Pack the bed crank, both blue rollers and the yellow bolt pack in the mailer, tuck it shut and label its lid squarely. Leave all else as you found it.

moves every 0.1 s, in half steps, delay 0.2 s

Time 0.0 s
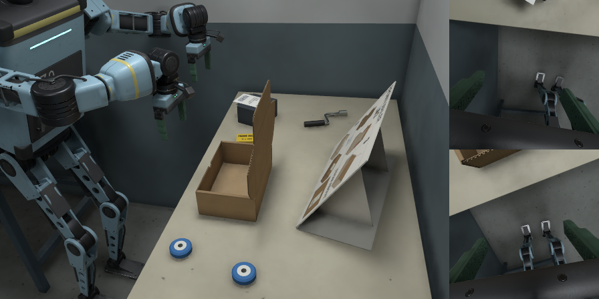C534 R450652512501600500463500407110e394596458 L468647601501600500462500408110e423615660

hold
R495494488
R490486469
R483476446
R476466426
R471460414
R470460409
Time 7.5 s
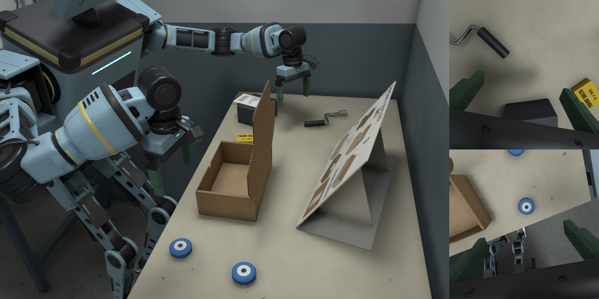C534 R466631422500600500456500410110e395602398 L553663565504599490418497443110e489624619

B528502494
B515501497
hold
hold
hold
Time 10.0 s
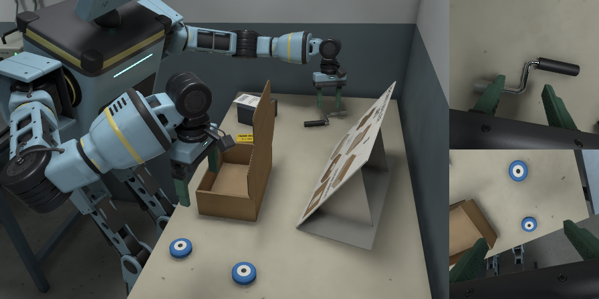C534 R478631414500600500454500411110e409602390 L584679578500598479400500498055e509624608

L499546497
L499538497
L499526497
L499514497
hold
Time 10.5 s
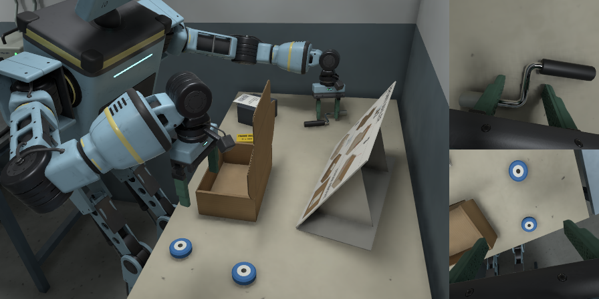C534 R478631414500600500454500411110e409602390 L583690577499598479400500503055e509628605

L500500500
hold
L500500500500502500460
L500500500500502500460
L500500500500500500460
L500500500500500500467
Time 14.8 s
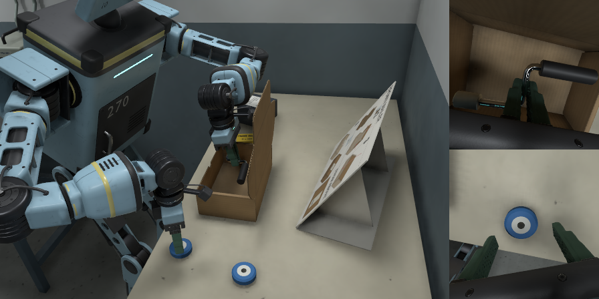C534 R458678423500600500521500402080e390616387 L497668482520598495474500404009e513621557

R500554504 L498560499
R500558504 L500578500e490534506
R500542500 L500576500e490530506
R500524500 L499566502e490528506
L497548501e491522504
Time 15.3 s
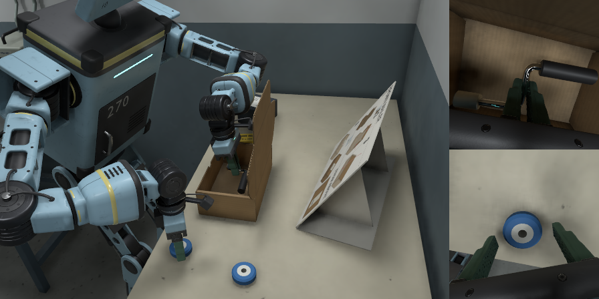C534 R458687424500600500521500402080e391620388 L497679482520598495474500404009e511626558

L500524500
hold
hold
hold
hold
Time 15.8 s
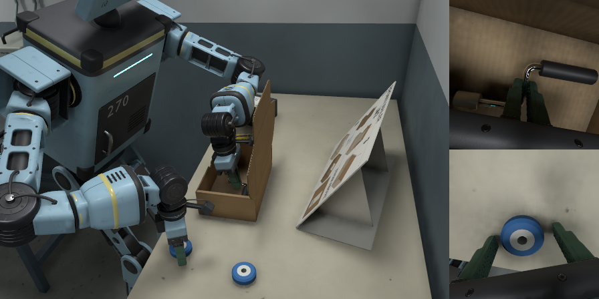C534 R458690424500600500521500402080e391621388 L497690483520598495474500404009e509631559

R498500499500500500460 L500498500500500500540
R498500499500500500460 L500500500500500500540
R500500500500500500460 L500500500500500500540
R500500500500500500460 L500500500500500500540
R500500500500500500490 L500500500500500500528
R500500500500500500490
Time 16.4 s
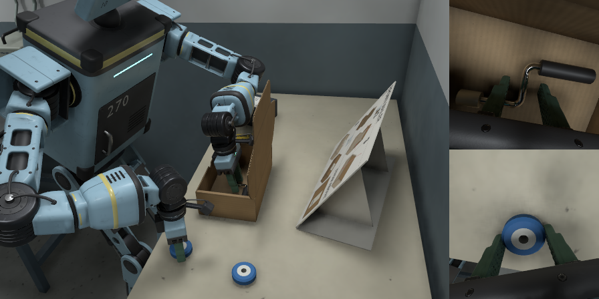C534 R458690424500600500521500402056e391621388 L497689483520598495474500404049e509631559

R500500500500500500490
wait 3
R500478500 L500472500
R502454501 L500442500
R508430509 L500416500
R513420521 L501406505e517452498
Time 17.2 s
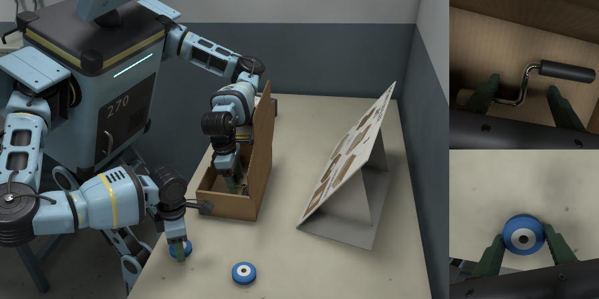C534 R458688424500600500521500402056e391620388 L497687483520598495474500404070e510630559

R524424542500498500500e545474503 L504404525500498500500e520450514
R536438562e565482512 L506416550e525442537
R544452576500498500500e580492521 L509446577500496500500e527446566
R548464581e587496529 L514474596501494498500e521468588
R549474584500498500500 L514498605501494498500e511492601
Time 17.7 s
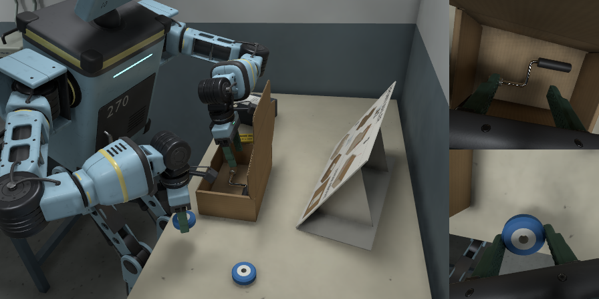C534 R463670432500600500522500402056e399614388 L497664488520598494475500403070e515618562

R552480586 L513506606500494500500
R551490585500498500500 L513514606502492501500
R553500584 L515518606502492501500
R552512578500498500500 L517530600502492501500
R549522572500496500500 L515542594500492500500
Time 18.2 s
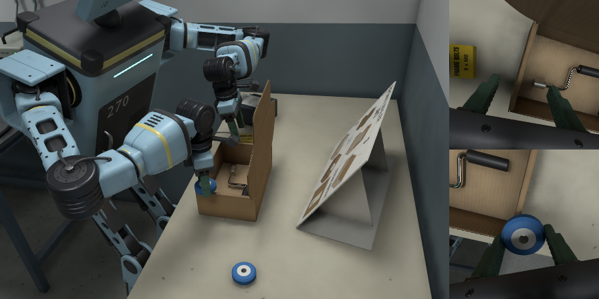C534 R476663455500600500523500403056e423614399 L501662515521598495480500402070e517614589

R540522558 L514554589502490501500e464502599
R528514539501498498500 L511556580501488503500e459506587
R514506520 L508546562500490500500e463510569
L506532545500492500500
R500500500 L504516525
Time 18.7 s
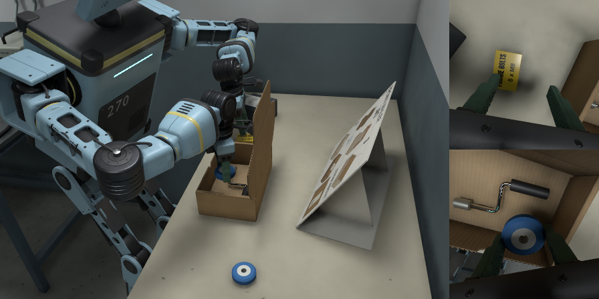C534 R488667472500600500525500403056e438616413 L505673540521598498489500401070e508616617

hold
hold
hold
R499530502 L502518501500500500506
R499562506 L503538502
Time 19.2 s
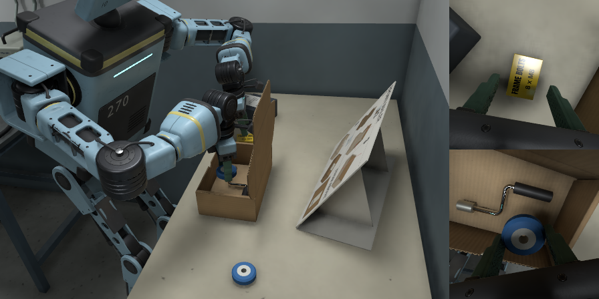C534 R488667473500600500526500403056e439617413 L506678547521598498492500400070e504616624

R499580506500500500490 L506548501
R500578504500500500490 L504544500
R499568502500500500490 L504536500
R500548500 L502526501
R500524500 L500514500
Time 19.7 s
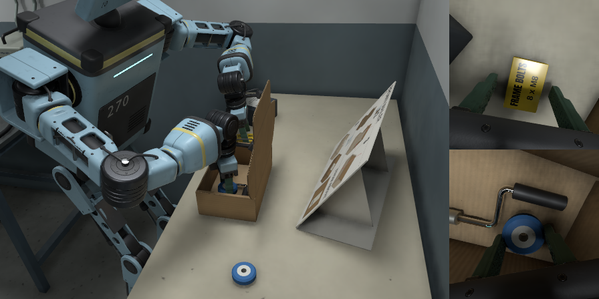C534 R488685474500600500526500403055e438624415 L507688547521598498492500400076e503620623

R500508500
hold
hold
R498500499500500500515 L502500501500500500460
L502500501500500500460
L500500500500500500460
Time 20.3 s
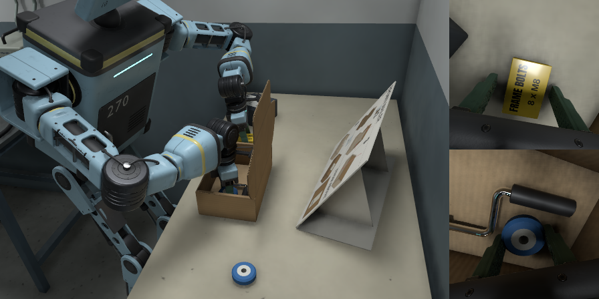C534 R488689474500600500525500403055e437627416 L507690547521598498492500400076e503622623

L500500500500500500460
L500500500500500500490
L500500500500500500490
L500500500500500500490
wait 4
R502474501 L498474499
R502444501 L495446497
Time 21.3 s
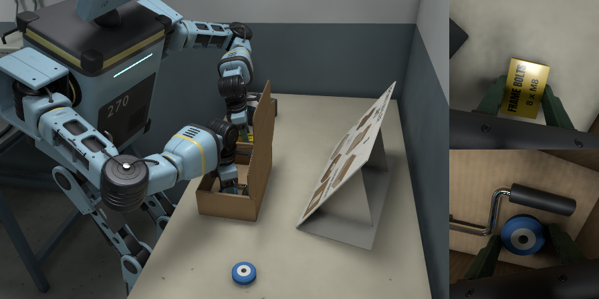C534 R488689474500600500525500403070e437627416 L507690547521598498492500400049e503622623

R500418500 L492422482
R498408496 L491414463e531474462
R500408477500504500500 L495420437503500499500
R501420454501508498500 L499436414503502499500
R500446428500512496500 L501452399
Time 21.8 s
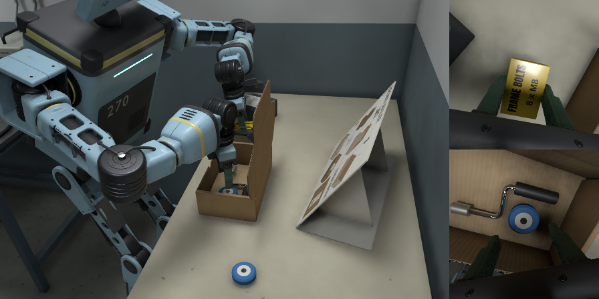C534 R488671473501600500525500403070e438620414 L505673542521598498492500400049e506617620

R498474407500516496500 L501460394502500501500
R498498400500516496500 L500474392e526494383
R499510398501516494500 L504486389498498499500
R498518400503518495500 L506504393497494498500
R499522398502518497500 L507520400497490501500
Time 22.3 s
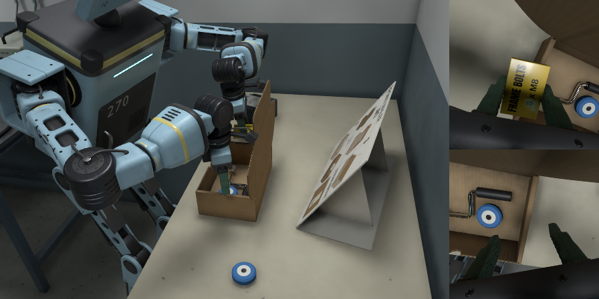C534 R488662451505600500513500401070e428613402 L506663514520598500492502400049e516616590

R502524400503518499500 L505524420498490499500
R506526402503520502500 L505520443498494499500
R514532407502524504500 L503512471498496499500
R526534411501526505500 L502504492
R534538418498528508500
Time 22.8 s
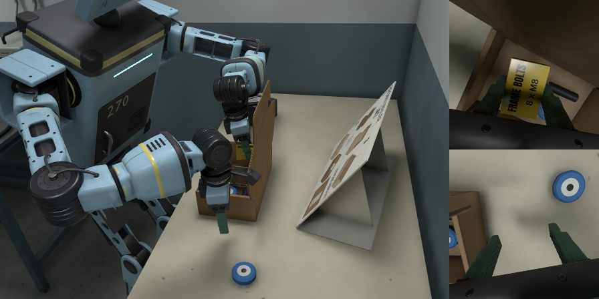C534 R489668424506600503495503400070e414614394 L507667492521598501499501400049e515619567

R537538424496530507500
R531532437497524505500
R521520455496518502500
R511510476
hold
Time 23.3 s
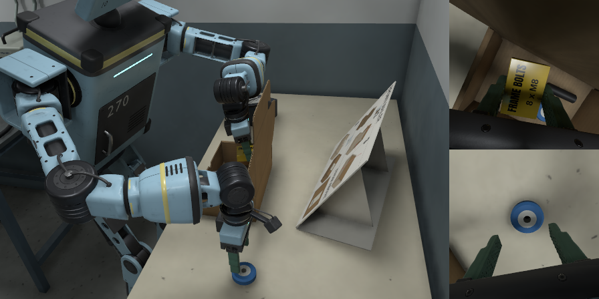C534 R497677404500600501471501404070e419617397 L507667492521598500500500400049e515619566

hold
hold
R501518503500500500510 L500530500
R500536504 L498560499e494524503
R498546503 L498578499e492532502
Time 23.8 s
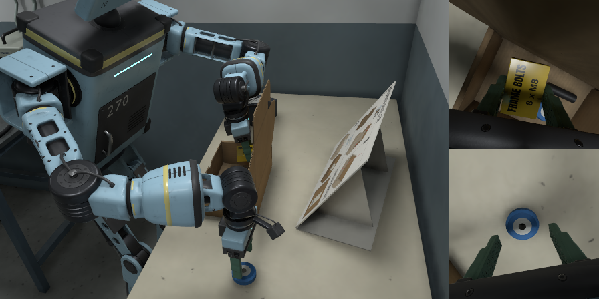C534 R498678402501600500468500405071e421617398 L507668492521598500500500400049e515619566

R499540502 L499578497e489534503
R499536502 L500568500e489532503
R502524501 L500546500e494522503
R500514500 L498524499e496512502
hold
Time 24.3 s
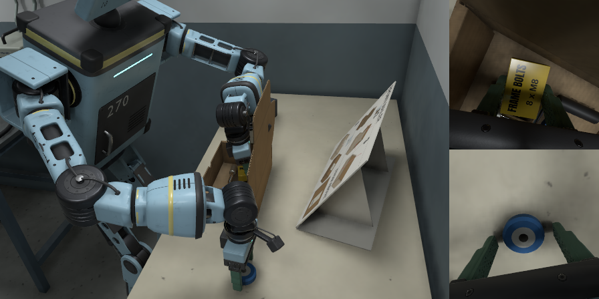C534 R498689403500600500468500405080e421621400 L507687492521598500500500400049e513627567

L500498500
hold
hold
hold
R500500500500500500460 L500500500500500500521
R500500500500500500460
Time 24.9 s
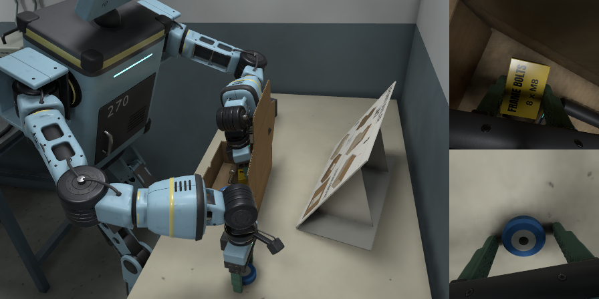C534 R498690403500600500468500405080e422622400 L507689492521598500500500400049e512629567

R500500500500500500460
R500500500500500500460
R498500499500500500490
R498500499500500500490
R500500500500500500490
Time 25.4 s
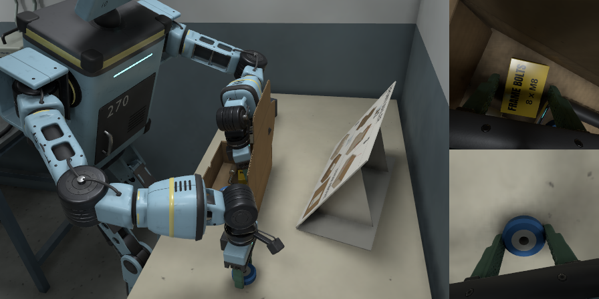C534 R498690403500600500468500405056e422622400 L507689492521598500500500400070e512629567

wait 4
R500474500 L500472500
R498446503500502500500 L500440500
R491420516501506498500 L500414500
R477414535503510495500 L500402504500502500500e516450500
R463424557505516491500 L500396512500512500500e518442508
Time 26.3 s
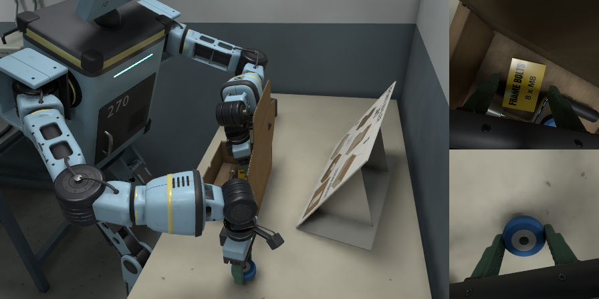C534 R498684403501600500468500405056e421620399 L507683492521598500500500400070e513627567

R454440575506522490500 L498400520501520503500e517446519
R458452589507526492500 L496418530501528503500
R466456598506528497500 L498436536501534503500e511452541
R481464605505530503500 L496456539501536503500e510450547
R494468610506532506500 L497466537501536503500e507460548
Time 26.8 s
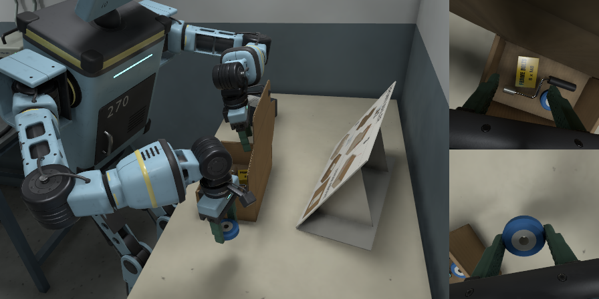C534 R489666419509600503453507412056e411614392 L507657496520598497486500401070e517613571

R502478612504532509500 L499474538501538503500
R508482611499532509500 L502474536501538503500
R510492612498532508500 L505476535501536503500
R509500609496532507500 L508476535501536503500
R508522602497530505500 L511476534499538502500
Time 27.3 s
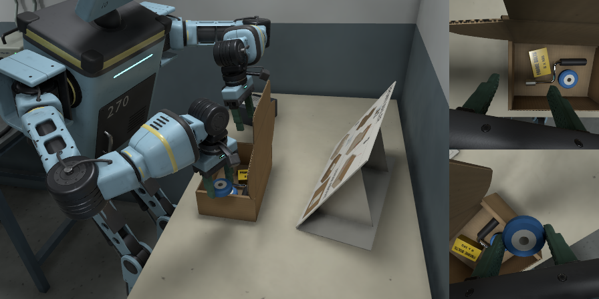C534 R487658448505600504429506430056e423614399 L506647506516598491453499412070e519605584

R509548588497526505500 L511478534499538502500
R505576559498518503500 L513480533501536503500
R503590527 L517482531501536503500
R499582506500502500500 L518482529499536502500
R499562502 L517482531497536501500e487488543
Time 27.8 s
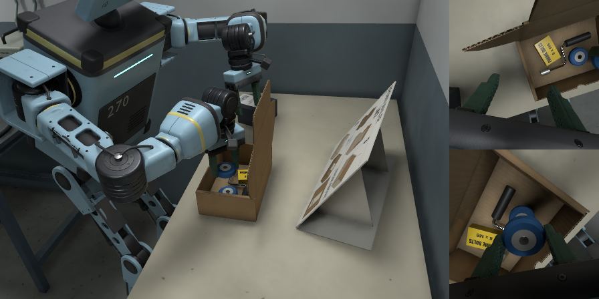C534 R489667473500600500414500449056e438620414 L509641515510598486426498433070e517603597

R500544500 L519482532497536501500
R500534500 L519484532497538501500
R500520500 L518486529497538501500
R500506500 L521484528498536499500
L522486526498536499500
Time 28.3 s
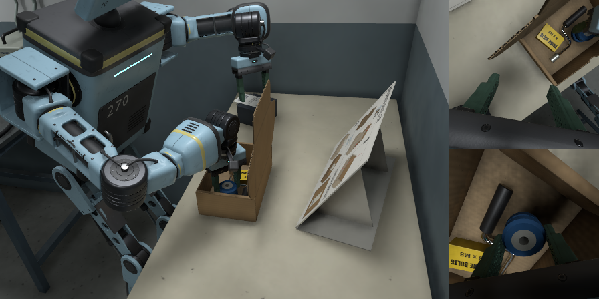C534 R489684474500600500413500450056e437628416 L514636524504598481407496463070e514601608

L522488526496538500500
L523488525496538500500
L523488525497536498500
L521488524495536497500
L519488523495534497500
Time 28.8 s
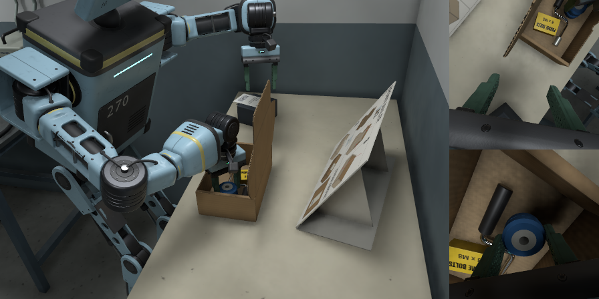C534 R489684474500600500413500450056e437628416 L520632531497597478400497497070e510601616

L517492519495528497500
L513494514497522498500
L507496508498512499500
hold
hold
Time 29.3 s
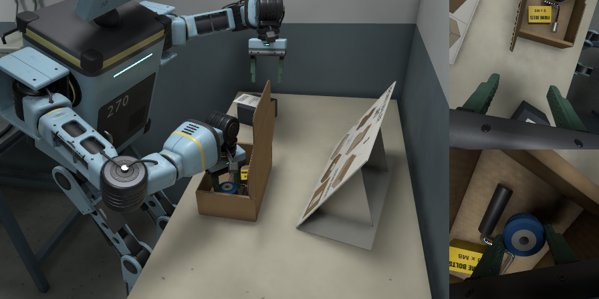C534 R489684474500600500413500450056e437628416 L524630537493597475403500525070e508601620

hold
R500500500500500500500
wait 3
R500502500500500500514 L512500484500502500470
L524498466502506501500
L536498445502510501500
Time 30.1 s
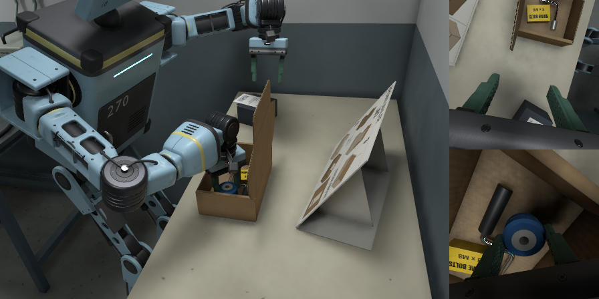C534 R489684474500600500413500450056e436628416 L525630537493597475404500526070e508601621

R500498500 L547498430502512501500
R500476500 L554498423501512503500
R500446500 L556498419501512503500
R500422500 L557498417500512500500
R499406497500502500500 L556500415498512499500e514482404
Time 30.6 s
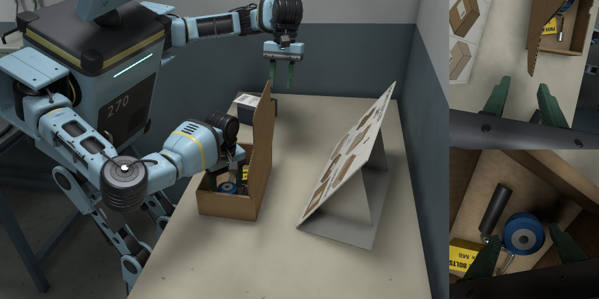C534 R489682474500600500413501450070e437627416 L535629522489597477406498535040e516601602

R500400488500506500500 L552502417497510498500
R499402478503512499500 L548502421498508496500
R498408464505520499500e485432466 L537502436498506496500
R497418450506526497500e473436459 L526502455498504496500
R497430441508532498500 L516500477
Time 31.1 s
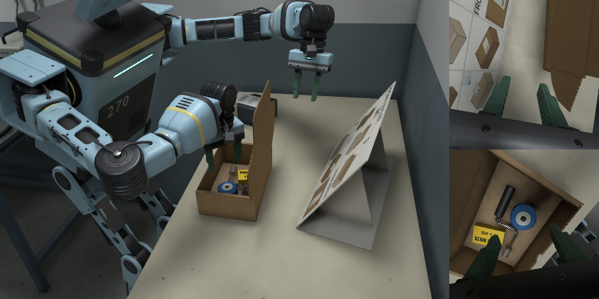C534 R489658471501600501411501454070e438616412 L549629500487597478410498544040e519598576

R496444438510534499500
R501448434508534498500
R506454434508534498500
R514458432510534499500 L500500500
R522462430511534502500
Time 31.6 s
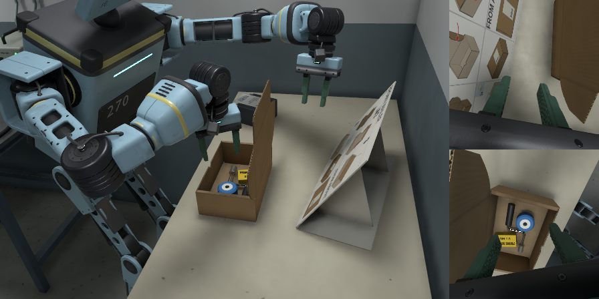C534 R488640456505600508402506482070e429605402 L553629494488597477411500546040e518596568

R538470430511534502500
R553482431511532502500
R561490434511532502500
R564496437511534502500
R564498440509534501500
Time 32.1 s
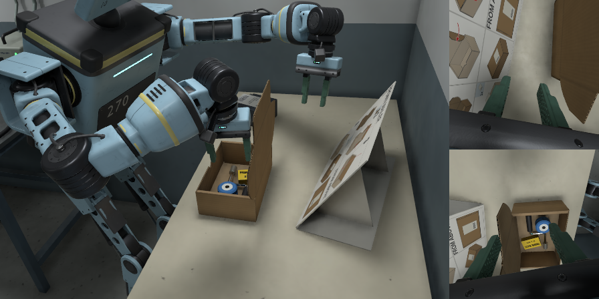C534 R496630437508598516401506514070e425601398 L553629494488597477411500546040e518596568

R560498444508530502500
R549498455506524501500
R537500468504518500500
R522500482503510499500
R507498495500504500500
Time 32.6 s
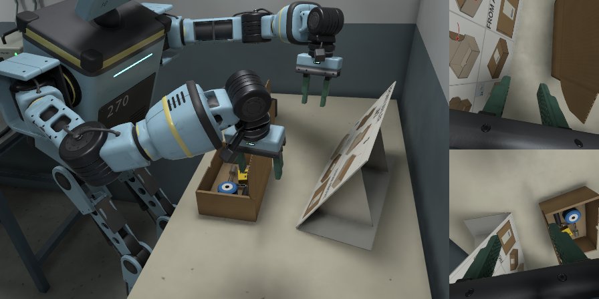C534 R512629421511597523409501542070e432599404 L553629494488597477411500546040e518596568

R500500500
hold
hold
R500500500
B497498503
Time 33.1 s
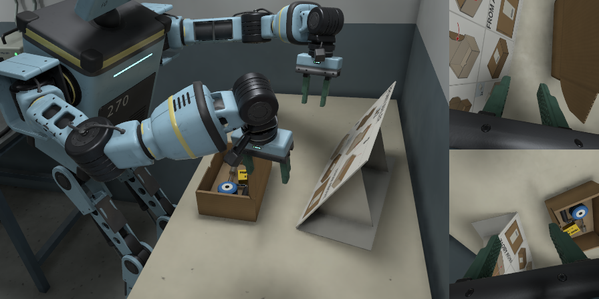C534 R514629419512597523411500546070e434598405 L553629494488597477411500546040e518596568

B490492512
B481483525
B472475536
B466470542
B464469544
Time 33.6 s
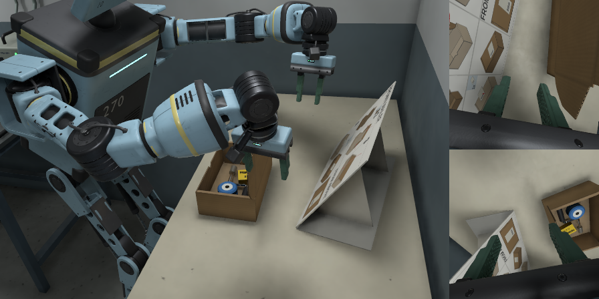C534 R514630424510597523409500541070e433598406 L548630501489596476409500541040e512596572

B466471542
B472476535
B481483525
B491492512
hold
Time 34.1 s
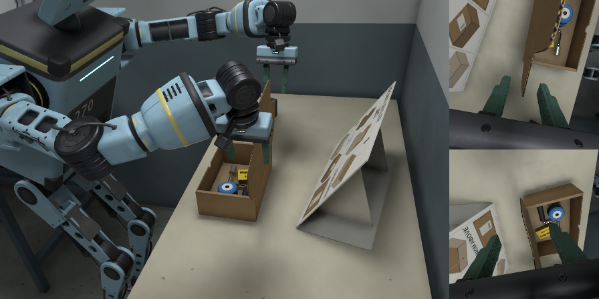C534 R504629436507597525404500527070e429598407 L528629517493597475404500527040e481596583

hold
hold
hold
hold
hold
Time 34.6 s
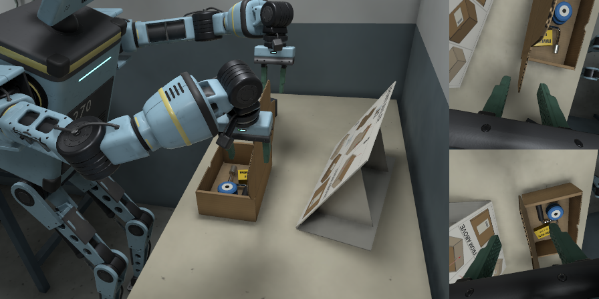C534 R505629437507597525404500526070e429598407 L527630518493597475404500526040e477596584

hold
R504526509500500500470 L503526495
R506550517 L504550489
R508560518 L504560486
R505548515 L501548487
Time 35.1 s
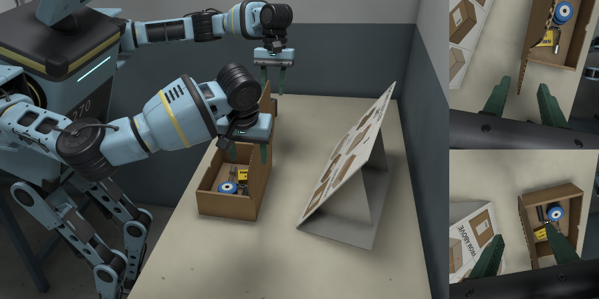C534 R505633438507597525404500526053e429599407 L527633517493597475404500526040e477597583

R502530508 L498528492
hold
hold
hold
R500500500500500500460 L500502500500498500460
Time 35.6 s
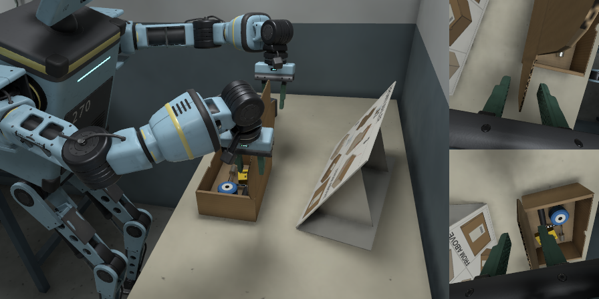C534 R506641441507597525404500526040e429604408 L527641515493597475404500526040e477602582

hold
L500500500500500500500
hold
hold
hold
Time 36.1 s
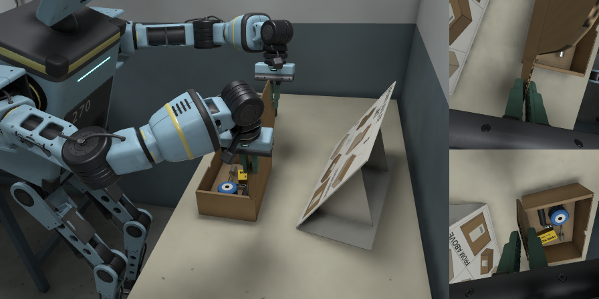C534 R506641441507597525404500526005e429604408 L527641515493597475403500526003e477603582

L498500499500498500500
R497500501500512500500 L495500501500486500500
R492500502500526500500 L492500502500474500500
R490500506500534500500 L487500502500468500500
R488500505500538500500 L487500502500464500500
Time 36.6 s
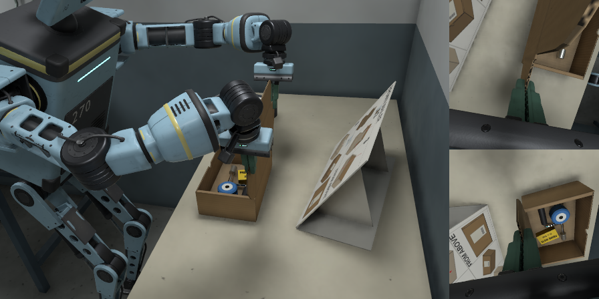C534 R506641441508597524405500532002e428604407 L527641515495597474402500519002e477603583

R489500507500540500500 L488500500502460501500e496498523
R489500507499538502500 L488500500502460501500e498494520
R491500508499538502500 L488500497502460501500
R491500508499540502500 L488500497502460501500
R492500509499540502500 L488500497502462501500
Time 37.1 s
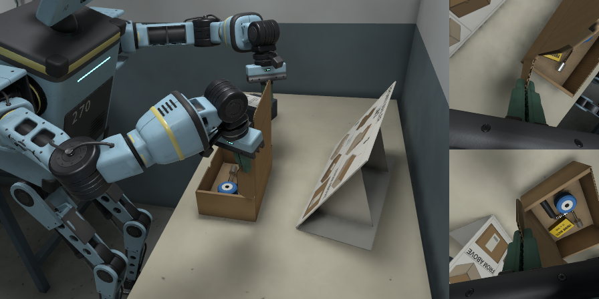C534 R503641443517597520422500563002e424606402 L523641515505596474401501484002e476604590

R491500511500538500500 L489500496500462500500
R491500511500538500500 L489500496500460500500
R493500512499540502500 L490500494502460501500
R496500511499540502500 L490500494502460501500
R495500513500538500500 L490500494500460500500
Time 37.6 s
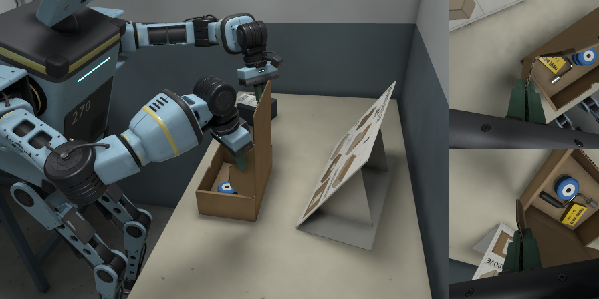C534 R500641445523596513450500586002e423607400 L520641514514596477413500450002e476604593

R493500512498538499500 L488500493500462500500
R492502514499540497500 L488502493499460497500
R492502514499538495500 L486502492499460495500e499496497
R489504515498538492500 L485504494498462492500e500496500
R488506516499536490500 L482506494494464490500
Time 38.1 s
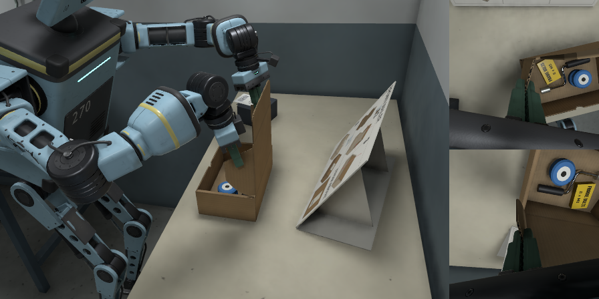C534 R499641449528596504484501599002e423607401 L517641512523596483437501422002e476604591

R487508515499536486500 L481506496494464487500
R484508516498534483500 L480508495492464486500
R482512515498532480500 L479510497489466482500
R478516515499526474500 L475514499488472477500
R474520513496520470500 L473518503486478471500
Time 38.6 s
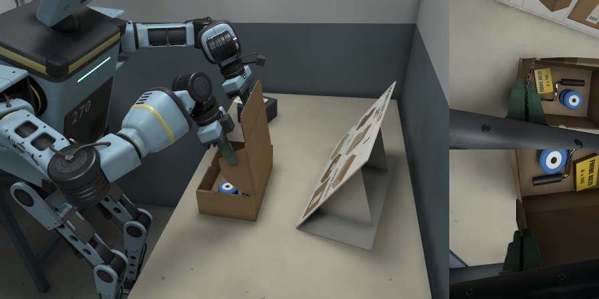C534 R495643453540591492518501598002e423609401 L511643510539591487466501406002e476605592

R471524511494514466500 L471524506488486468500
R470528508492508465500 L470526508489494466500
R471532506491502467500 L472528509490496464500
R472532505490500469500 L474528508491498467500e490528513
R477526503493502475500 L483522506493498475500
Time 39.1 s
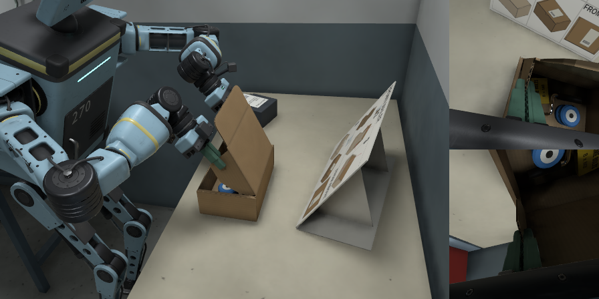C534 R488649456565573481530498595002e418616398 L504649511566573483478497403002e474613596

R486520501497502485500 L489516503496498484500
R491516499497500489500e497500498 L494512503497498489500
R492516502499500490500e506476497 L495512504497498489500
R493516508499500490500e526434503 L495512504497498489500
R492516509499500490500e544394516 L495512504497498489500
